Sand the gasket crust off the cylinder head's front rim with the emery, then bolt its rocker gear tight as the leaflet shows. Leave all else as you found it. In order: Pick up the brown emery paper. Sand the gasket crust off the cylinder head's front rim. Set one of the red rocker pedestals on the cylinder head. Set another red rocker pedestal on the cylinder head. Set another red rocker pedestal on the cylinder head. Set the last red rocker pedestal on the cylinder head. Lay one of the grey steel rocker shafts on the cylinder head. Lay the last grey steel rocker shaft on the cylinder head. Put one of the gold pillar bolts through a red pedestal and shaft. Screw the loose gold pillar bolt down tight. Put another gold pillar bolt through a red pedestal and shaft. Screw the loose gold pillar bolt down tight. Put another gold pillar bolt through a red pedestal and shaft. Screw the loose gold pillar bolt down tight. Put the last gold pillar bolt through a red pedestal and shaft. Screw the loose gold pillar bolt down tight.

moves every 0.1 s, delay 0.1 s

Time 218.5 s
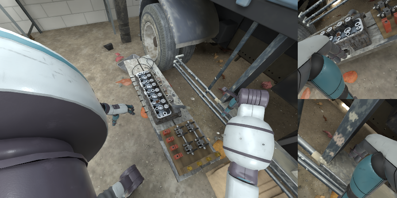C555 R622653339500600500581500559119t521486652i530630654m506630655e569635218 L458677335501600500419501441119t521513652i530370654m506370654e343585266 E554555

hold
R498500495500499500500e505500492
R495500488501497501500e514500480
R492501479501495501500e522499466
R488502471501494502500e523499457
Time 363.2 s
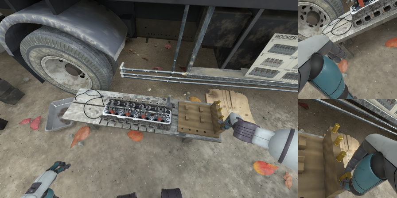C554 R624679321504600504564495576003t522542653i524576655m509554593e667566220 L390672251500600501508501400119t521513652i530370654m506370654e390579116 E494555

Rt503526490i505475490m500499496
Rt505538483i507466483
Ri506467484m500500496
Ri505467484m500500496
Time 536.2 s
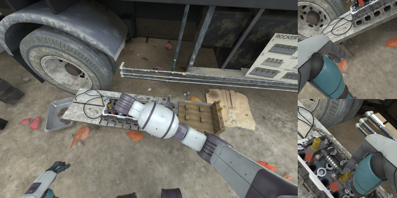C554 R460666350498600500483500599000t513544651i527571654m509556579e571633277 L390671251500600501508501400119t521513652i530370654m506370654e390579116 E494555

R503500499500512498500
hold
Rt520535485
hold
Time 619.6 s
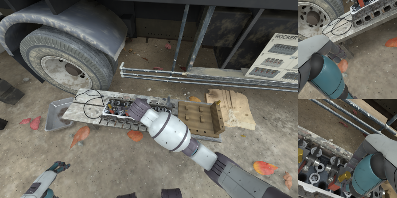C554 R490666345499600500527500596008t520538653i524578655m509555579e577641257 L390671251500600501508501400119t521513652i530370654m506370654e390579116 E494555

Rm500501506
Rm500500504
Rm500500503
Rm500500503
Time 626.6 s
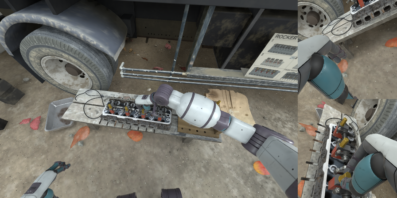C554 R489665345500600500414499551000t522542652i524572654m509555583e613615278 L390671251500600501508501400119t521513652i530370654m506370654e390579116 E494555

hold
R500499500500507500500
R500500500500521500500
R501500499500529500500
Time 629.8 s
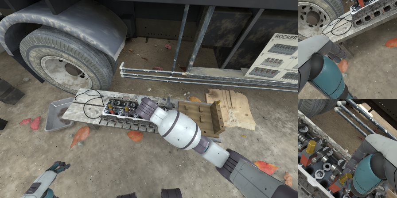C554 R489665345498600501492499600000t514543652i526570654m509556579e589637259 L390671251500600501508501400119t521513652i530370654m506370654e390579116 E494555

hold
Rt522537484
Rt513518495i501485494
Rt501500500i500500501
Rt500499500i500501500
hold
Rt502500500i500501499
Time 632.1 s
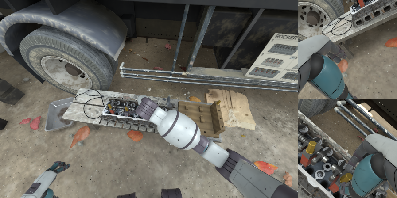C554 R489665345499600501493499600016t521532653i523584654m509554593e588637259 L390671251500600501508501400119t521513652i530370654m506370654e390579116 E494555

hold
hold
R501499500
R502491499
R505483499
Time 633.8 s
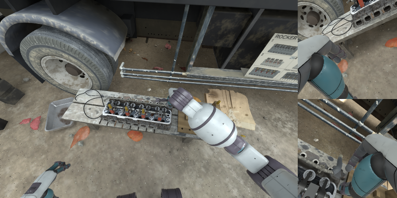C554 R537657353500600501522499598016t521532653i523584654m509554593e615627250 L390671251500600501508501400119t521513652i530370654m506370654e390579116 E494555

R552499510501509500500e525486488
R552499510501508500500e523485488
R553500510501508499500e522485489
R553500510500509499500e520486490
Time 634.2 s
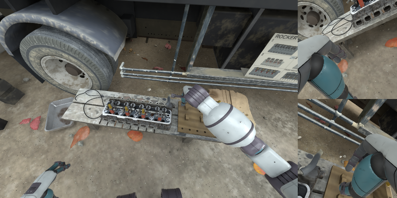C554 R559656357501600503534497594016t521532653i523584654m509554593e626621244 L390671251500600501508501400119t521513652i530370654m506370654e390579116 E494555

R552499510501509499500e519486491
R552499510501509499500e517486491
R552500510501509499500e516486491
R552500510501509500500e515487492
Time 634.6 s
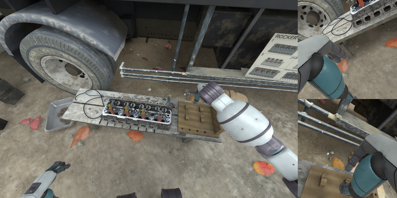C554 R581656361502600503546497589016t521532653i523584654m509554593e634615240 L390671251500600501508501400119t521513652i530370654m506370654e390579116 E494555

R552500509501509500500e514488493
R552499510501508499500e513488495
R552500510500508499500e511489496
R552503509500509499500e509490497
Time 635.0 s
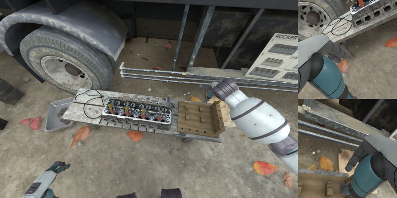C554 R603656365502600504556496583016t521532653i523584654m509554593e640610237 L390671251500600501508501400119t521513652i530370654m506370654e390579116 E494555

R550509508501507499500e508492495
R546517507501505499500e506494494
R538523505
R529524503
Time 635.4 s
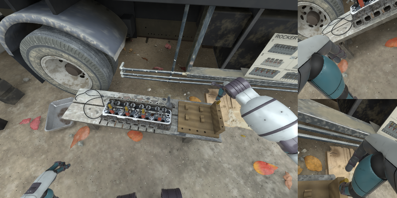C554 R624660368503600503564495577016t521532653i523584654m509554593e643606235 L390671251500600501508501400119t521513652i530370654m506370654e390579116 E494555

R520520501
R513513501
R507507500
hold
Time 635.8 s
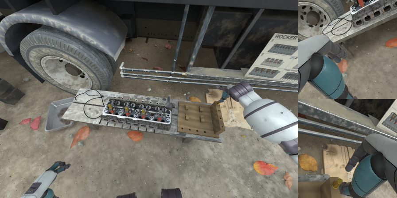C554 R634668369503600503565495576016t521532653i523584654m509554593e644606234 L390671251500600501508501400119t521513652i530370654m506370654e390579116 E494555

hold
hold
R499506500t500503500i499499501
R498512500i499497501
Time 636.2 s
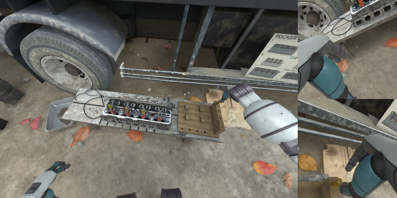C554 R635669369504600504565495576016t521532653i523584654m509554593e644606234 L390671251500600501508501400119t521513652i530370654m506370654e390579116 E494555

R497518500500501500500i500497500
R498520500t501507499i501493499m500500499
R498518500t500501500i500499500m499500500
R499512500
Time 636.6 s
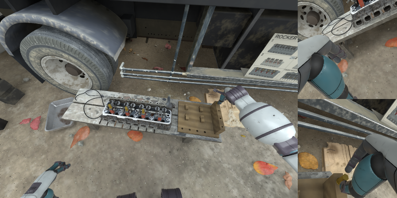C554 R634677369504600504565495575009t522538653i523579654m509554592e641610234 L390671251500600501508501400119t521513652i530370654m506370654e390579116 E494555

R499506500m500500501
hold
Rt500499500
Rt500501500i501497500
Rt500505500i501494500
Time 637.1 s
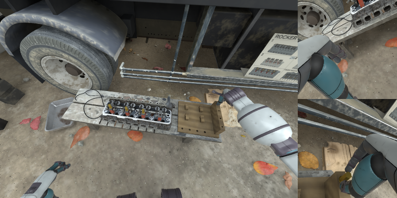C554 R633679369504600504565495575011t522536653i523581655m509554593e639611234 L390671251500600501508501400119t521513652i530370654m506370654e390579116 E494555

Ri501494500
Ri501494500
Rt500504500i501494500
Rt499500500i500498500
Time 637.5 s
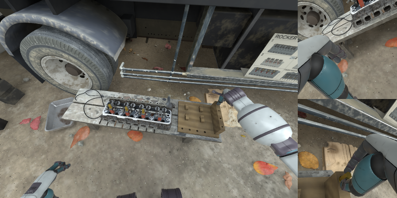C554 R633679369504600504565495575004t522540653i524575655m509554593e639611234 L390671251500600501508501400119t521513652i530370654m506370654e390579116 E494555

Rt501514496i502485495m500500498
Rt503528489i505472487m500499496
Rt505538483i507463481
Ri507465482m500500496
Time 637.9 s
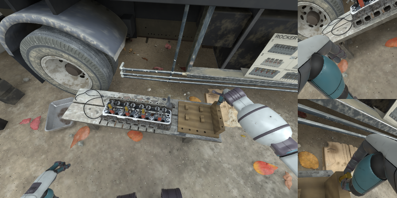C554 R633679369504600504565495575000t521542653i524571655m509554591e639611234 L390671251500600501508501400119t521513652i530370654m506370654e390579116 E494555

Rt506538483i507464482m500500496
Rm500500496
R500499500m500500496
R500493500
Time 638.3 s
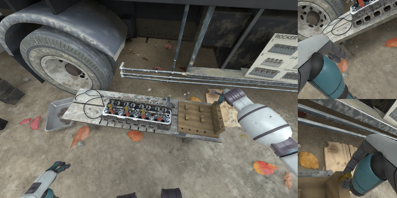C554 R633679369504600504565495575000t519543653i525571655m509554586e639611234 L390671251500600501508501400119t521513652i530370654m506370654e390579116 E494555

R500484500t509537483m500500496e508492501
R500473500e511488501
R500463500m500500496e513485501
R500454500500500501500e514482502
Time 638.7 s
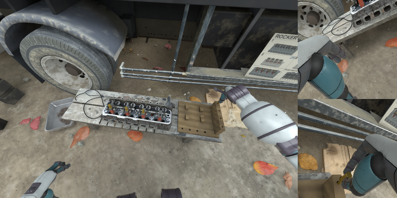C554 R633671368504600504565494575000t519543652i525572655m509554582e642608234 L390671251500600501508501400119t521513652i530370654m506370654e390579116 E494555

R498448500e515481504
R492446500m500502499e512482507
R484449499e508487509
R470457497e502494512
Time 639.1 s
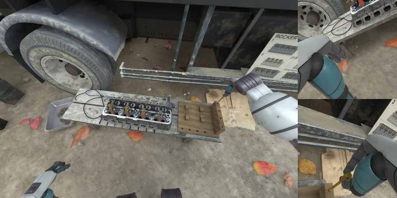C554 R631650368503600505565494575000t519543652i525572655m509555579e648601235 L390671251500600501508501400119t521513652i530370654m506370654e390579116 E494555

R459468494499498500500
R451481491499492500500
R448492487499486500500t510537483m500500499
R446499484499483500500
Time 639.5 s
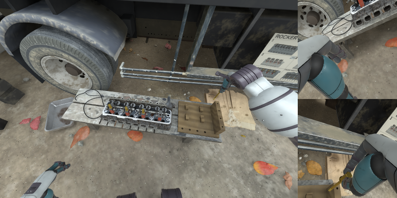C554 R614638366503600505560494580000t519543652i525572655m509556579e648600238 L390671251500600501508501400119t521513652i530370654m506370654e390579116 E494555

R446500483500483500500e499501498
R446501483500483501500e498502500
R446501483499483501500e496504502
R446501483499483501500e494506504
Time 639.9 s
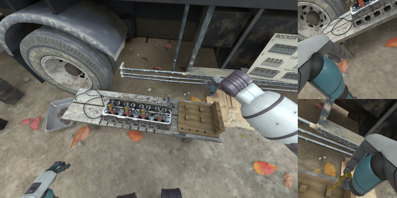C554 R591638359503600505539494592000t520543652i525572655m509556578e647601238 L390671251500600501508501400119t521513652i530370654m506370654e390579116 E494555

R446500484500483501500e493507506
R445501484500483501500e491509507
R446500484500483501500e489510509
R446500483499483501500t511537483e488511510
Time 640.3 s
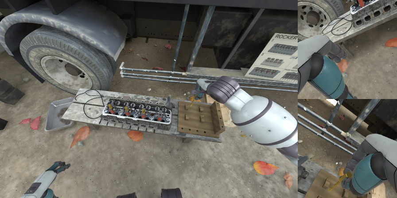C554 R569638353501600506515494599000t520543652i525572655m509556578e644604240 L390671251500600501508501400119t521513652i530370654m506370654e390579116 E494555

R446501483499483501500e486512512
R446501483500483501500e485512513
R446500484500483501500
R447500484499483501500
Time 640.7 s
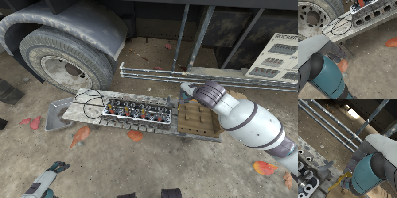C554 R546638346500600506491495599001t522543653i525572655m509556578e638609245 L390671251500600501508501400119t521513652i530370654m506370654e390579116 E494555

R448500484499484501500
R453501487500487501500
R459502491500491501500
R469503495
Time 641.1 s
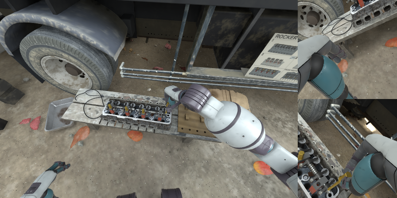C554 R526638340499600505471495595001t522543653i525572655m509556578e629616252 L390671251500600501508501400119t521513652i530370654m506370654e390579116 E494555

R479504497
R490502499500500500500
R496500500
hold
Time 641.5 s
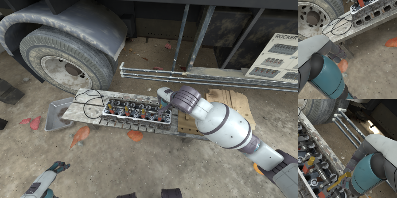C554 R518639339499600505469495595001t523543653i525572655m509556578e622621255 L390671251500600501508501400119t521513652i530370654m506370654e390579116 E494555

hold
R501500500
R502501501
R503503502
R502504502e504496499
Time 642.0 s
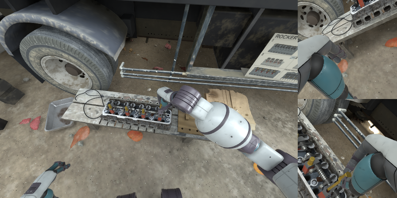C554 R518639340499600505469495595001t523543653i525572655m509556578e622621255 L390671251500600501508501400119t521513652i530370654m506370654e390579116 E494555

R501505501e503497499
R500505500
R500506500
R500505500
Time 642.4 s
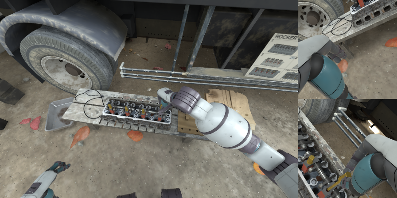C554 R519642340499600505469495595001t523543653i525572655m509556578e623620254 L390671251500600501508501400119t521513652i530370654m506370654e390579116 E494555

R500506500
R500506500
R500506500
R501506500
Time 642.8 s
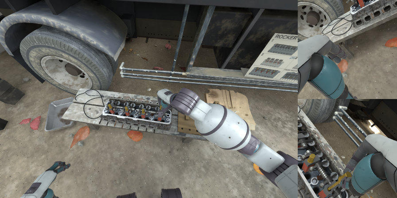C554 R519644340499600505469495595001t523543653i525572655m509556578e623621253 L390671251500600501508501400119t521513652i530370654m506370654e390579116 E494555

R501506500
hold
hold
R499500500
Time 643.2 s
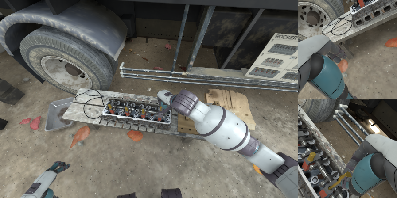C554 R519646340499600505469495595001t523543653i525572655m509556578e623621252 L390671251500600501508501400119t521513652i530370654m506370654e390579116 E494555

hold
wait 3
R500506498502500500500
R499514496503500499500
R499522496
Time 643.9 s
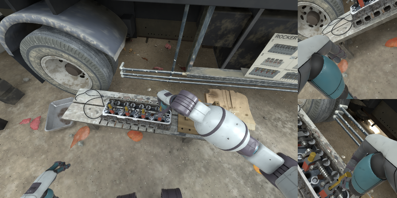C554 R519647340499600506469494595001t523543653i525572655m509556578e623621251 L390671251500600501508501400119t521513652i530370654m506370654e390579116 E494555

R499525499
R500526500498500500500
R500523501497500500500
R500518501495500500500e499500503
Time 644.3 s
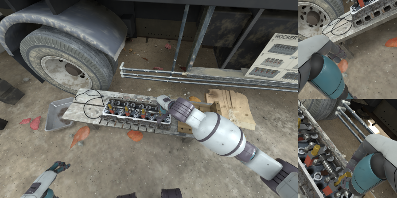C554 R518657339500600506469494595001t523543653i525572655m509556578e622624247 L390671251500600501508501400119t521513652i530370654m506370654e390579116 E494555

R500512501495500500500
R500508501
R500506500
R500503499499500500500
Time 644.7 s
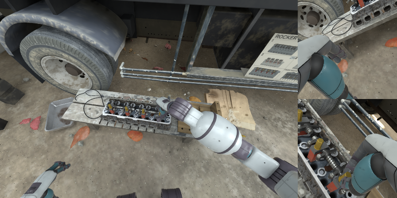C554 R518663340500600501469499595001t523543653i525572655m509556578e621624248 L390671251500600501508501400119t521513652i530370654m506370654e390579116 E494555

hold
hold
hold
Rt501508498i501492498m500500501
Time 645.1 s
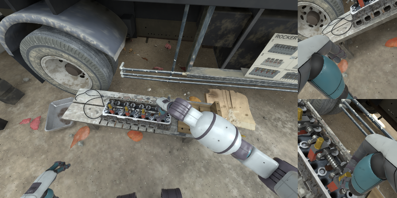C554 R519664340500600500469500595001t524543653i525572655m509556578e621624248 L390671251500600501508501400119t521513652i530370654m506370654e390579116 E494555

Rt500499500i500501500m500500502
Rt500495500i501504500m500500503
Rt497497500i504503500m500500503
Rt491499500i508499500m500500503
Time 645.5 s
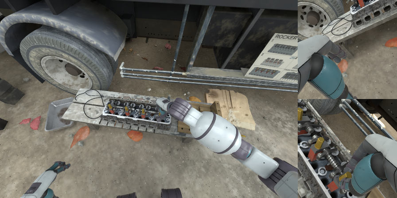C554 R518664339500600500469500595005t523540653i525576655m509556581e621624248 L390671251500600501508501400119t521513652i530370654m506370654e390579116 E494555

Rt487504500i511495500m500500503
Rt488507500i510493499
Rt495508500i505493499m500500502
Rt502509499i499492498
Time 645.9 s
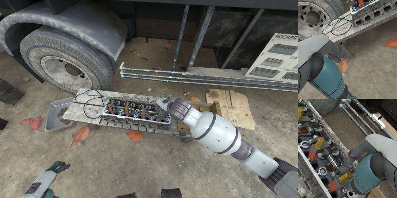C554 R518664339500600500469500595000t510543653i537571655m509556584e621624248 L390671251500600501508501400119t521513652i530370654m506370654e390579116 E494555

Rt507510499i495490498m500500502
Rt510507499
Ri496494498
Rt510506499
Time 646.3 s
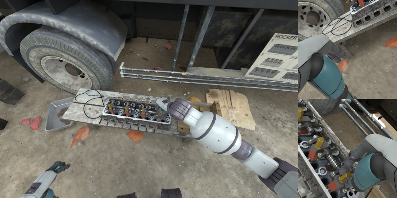C554 R518664339500600500469500595000t511547653i535567655m509556586e621624248 L390671251500600501508501400119t521513652i530370654m506370654e390579116 E494555

Rt510507498i496494497
Rt510507498i495494497
Rt510507497i494493497
Rt511508497i495492497
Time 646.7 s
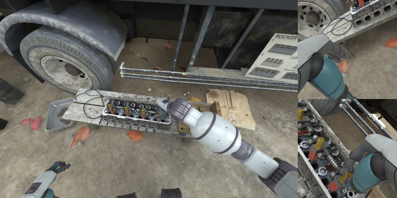C554 R518664339500600500469500595000t515544653i531571655m509556586e621624248 L390671251500600501508501400119t521513652i530370654m506370654e390579116 E494555

Rt511509497i496491497
Ri497490497m500500501
Rt505500499i497499499
Rt503498499i498501499
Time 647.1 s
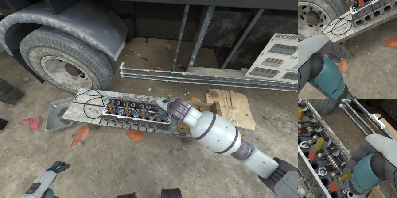C554 R518664339499600500469500595002t523543653i525574656m509556586e621624248 L390671251500600501508501400119t521513652i530370654m506370654e390579116 E494555

Rt502496499i499503499
Rt499497500i501502499
Rt493499500i506500499
R500500500t488503500i512496500
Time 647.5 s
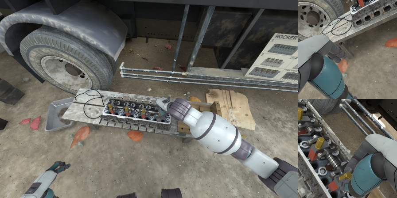C554 R518664339500600500469500595007t524539653i524577655m509556587e621624248 L390671251500600501508501400119t521513652i530370654m506370654e390579116 E494555

Rt486506500i513493500
Rt491507500i509492500
Rt499508500i502492499
Rt505510499i496491498
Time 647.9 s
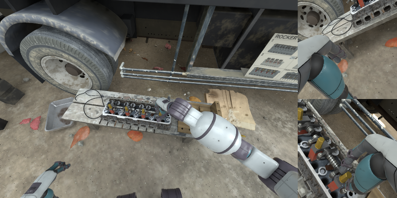C554 R518664339500600500469500595000t510545653i538570655m509556587e621624248 L390671251500600501508501400119t521513652i530370654m506370654e390579116 E494555

Rt508510499i494490498
Rt509507499i496494498
Rt509506499i496494498
Rt510506498i496495497
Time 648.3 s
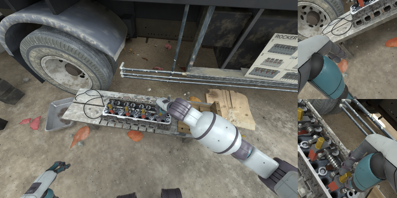C554 R518664339500600500469500595000t511546653i535567655m509556587e621624248 L390671251500600501508501400119t521513652i530370654m506370654e390579116 E494555

Rt510507498i495494497
Rt511507498i495494497
Rt511508497i495493497
Rt511509497i495492497
